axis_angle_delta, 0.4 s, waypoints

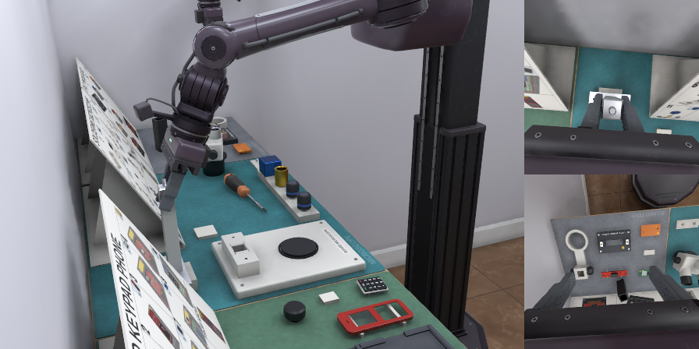R 403 -464 288, 0 0 -100, 0 100 0, 110. L 693 303 176, 42 0 -91, 0 -100 0, 26. Base. Camera 799 1208 595, -28 -88 -39, -95 32 -4

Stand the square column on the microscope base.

right position: 0.0 0.0 0.0; rotation: -0.64 -0.71 -0.30 0.1
left position: -0.1 0.0 0.0; gripper: 0.1
base: 0.0 0.0 0.0
